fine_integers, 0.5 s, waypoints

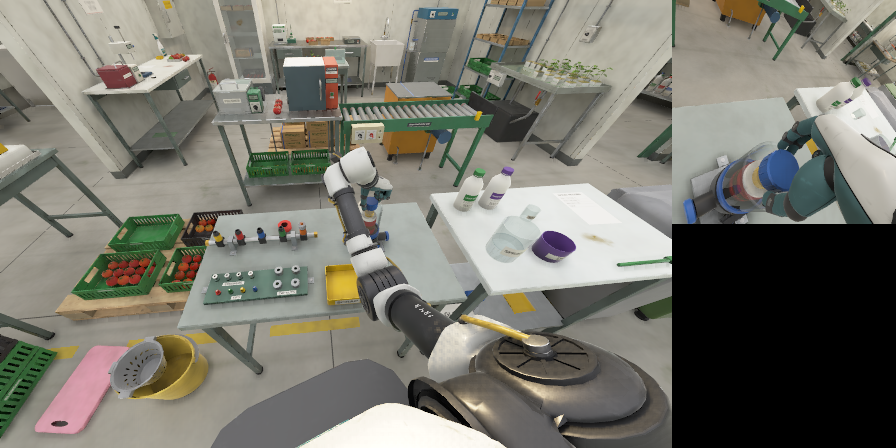R 559 -361 187, 1 1 -100, 38 -92 -1, 53, tips 16 13 124, 23 81 126, 7 80 126, -10 40 66, -21 39 59. Base. Head -22 46. Camera 67 -33 685, 64 -26 -72, -38 -93 0
55898,-36074,18723,-30748,-6091,-124,5283,1563,1282,12449,2326,8086,12564,682,8043,12568,-989,4026,6575,-2110,3911,5933,0,0,0,-3849,8036

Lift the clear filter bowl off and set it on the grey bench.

56018,-35963,18733,-30423,7784,32,5260,1550,1297,12450,2322,8067,12563,685,8020,12572,-995,4031,6573,-2116,3925,5914,7,-14,3,-3845,8036
